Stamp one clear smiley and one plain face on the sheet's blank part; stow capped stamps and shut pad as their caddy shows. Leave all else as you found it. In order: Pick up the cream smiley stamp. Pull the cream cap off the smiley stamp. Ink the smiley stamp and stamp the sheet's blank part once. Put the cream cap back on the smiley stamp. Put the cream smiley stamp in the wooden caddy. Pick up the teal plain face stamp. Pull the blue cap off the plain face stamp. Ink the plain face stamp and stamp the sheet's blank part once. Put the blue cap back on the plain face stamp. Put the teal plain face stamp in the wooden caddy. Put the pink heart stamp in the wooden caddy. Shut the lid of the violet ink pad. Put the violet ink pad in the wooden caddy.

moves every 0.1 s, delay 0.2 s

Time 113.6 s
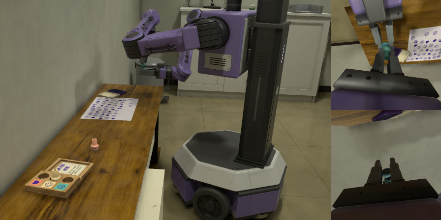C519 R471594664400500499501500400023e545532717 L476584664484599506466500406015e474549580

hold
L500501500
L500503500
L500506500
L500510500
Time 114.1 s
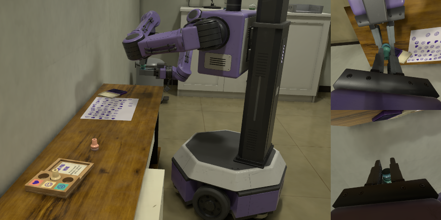C519 R471594664400500499501500400023e545532717 L476585665484599506466500406015e475550580

L500512500
L500513500
L500511499
L500509499
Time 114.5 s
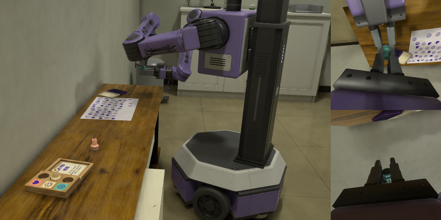C519 R471594664400500499501500400023e545532717 L476587665484599506466500406015e475551580

Le502507500
hold
hold
hold
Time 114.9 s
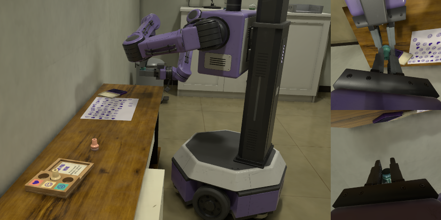C519 R471595664400501499501500400023e545532717 L476588665484598506466501406015e475552580

hold
L500502499
R500496499500500501520 L500498499
hold
R500498500 L500499500
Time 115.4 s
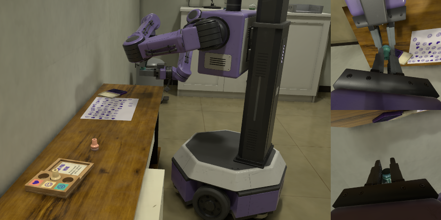C519 R471595664400500499501500400023e545532717 L476587665484598506466500406015e475552580

hold
L500497500
L500490495500499501500
L498482487500497500500e494489490
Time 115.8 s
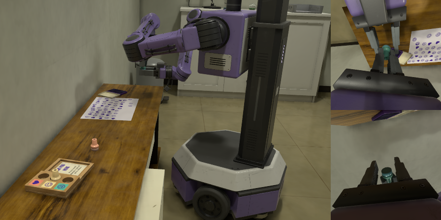C519 R471594664400499499501500400043e545531717 L476587665484599506466500406015e475551580

L494482468500494500500e489490473
R501500502 L488489450500492500500e486493455
R504498512 L483499436500490500500e486496439
R509495525 L480504429499489500500e490499432
